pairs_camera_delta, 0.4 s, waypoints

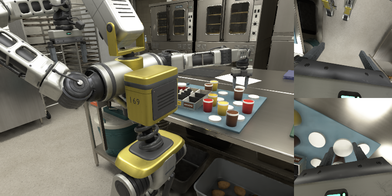R 585 -70 1196, 6 93 35, 100 -3 -8, 58. L -301 -144 755, 6 93 36, -67 30 -68, 110. Base. Camera 465, -6 -93 -36

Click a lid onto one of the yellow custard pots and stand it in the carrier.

R: position x=-57 y=-65 z=+32 rotation rx=-0.1 ry=+0.0 rz=+0.1 grip=-10 | L: position x=+0 y=+0 z=+0
